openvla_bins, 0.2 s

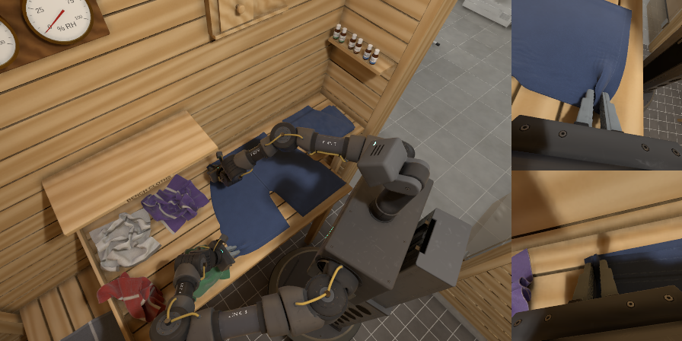R -206 -12 1387, -50 -17 85, 78 -52 35, 12. L -84 326 1178, 52 6 85, 60 68 -42, 12. Base. Camera 1189, 2 -53 -85

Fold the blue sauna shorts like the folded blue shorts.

130 127 129 128 128 128 16 127 127 129 129 128 128 16 128 128 128
